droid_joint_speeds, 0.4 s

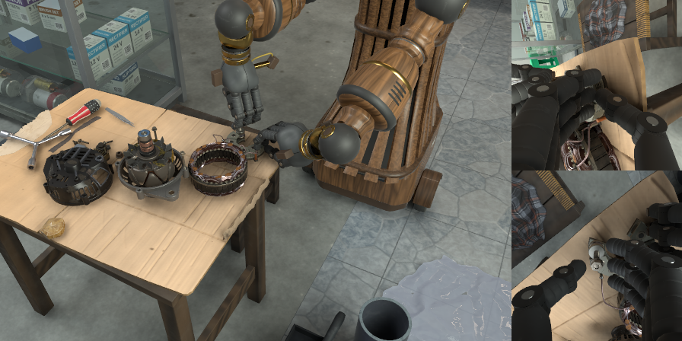R joints 8 -6 96 -6 -104 -59, 492 -196 566, 0 0 -100, 52 86 0, 22, tips 0 -21 145, 23 19 147, 0 19 147, -23 19 146. L joints 36 -14 26 45 -81 -117, 513 -112 526, -30 -79 -54, 20 50 -84, 0, tips 0 7 144, 23 -5 146, 0 -7 147, -23 -8 147. Torso joints 583. Camera 1271 288 1242, -64 -37 -68, -48 88 -2

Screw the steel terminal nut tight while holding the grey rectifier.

[-0.01, 0.00, 0.00, 0.00, 0.02, -1.90, 0.82, 0.000, 0.000, 0.000, 0.000, 0.000, 0.000, 0.000, 0.000, 0.000, 0.000, 0.000, 0.000, 0.00, 0.00, 0.00, 0.00, 0.00, 0.00, 1.00, 0.000, 0.000, 0.000, 0.000, 0.000, 0.000, 0.000, 0.000, 0.000, 0.000, 0.000, 0.000, 0.000]
